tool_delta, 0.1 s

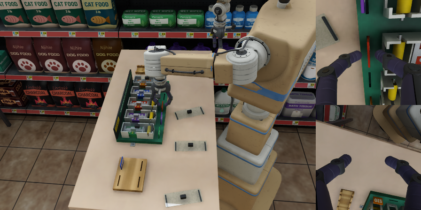R 265 874 1228, 0 100 -1, 15 -1 -99, 54, tips 0 -36 146, 0 35 146. L -37 996 956, 2 100 -1, -99 2 10, 20, tips 0 19 146, 0 -18 147. Base. Camera 1051, -4 72 69, 100 6 0

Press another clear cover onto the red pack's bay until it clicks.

R500500500500500500501t500500500i500501500 L502489466499501511501t500500500i500500500 B500500500
